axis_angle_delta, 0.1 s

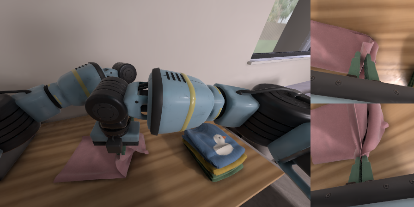R 463 109 883, 17 12 -98, 8 -99 -11, 3. L 618 113 882, -6 1 -100, 7 -100 -1, 11. Base. Head 0 30. Camera 250 -1 1181, 87 0 -50, 0 -100 0

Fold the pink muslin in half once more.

right position: 0.0 0.1 0.0; gripper: 0.1
left position: 0.0 0.1 0.0; rotation: -0.87 -0.46 -0.15 0.1; gripper: 0.6
base: -0.8 3.1 0.0
